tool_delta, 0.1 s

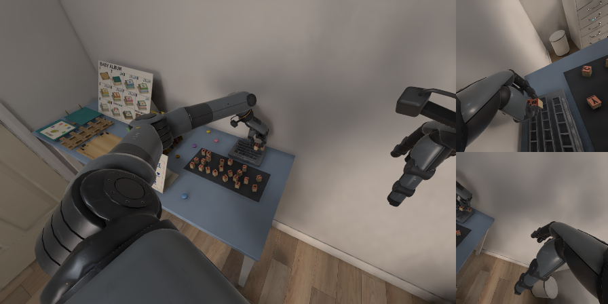R 294 238 181, 0 100 0, 65 0 76, 96, tips 17 -13 122, 29 106 123, 6 107 125, -18 107 121. L 132 548 585, 0 100 -1, -99 0 15, 2, tips 16 -34 123, 25 -60 124, 6 -45 63, -14 -42 56. Camera 621, 0 72 70, 100 0 0

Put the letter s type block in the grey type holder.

R500500500 L499501501500499499498t503490497i499510496m500501500r500500500
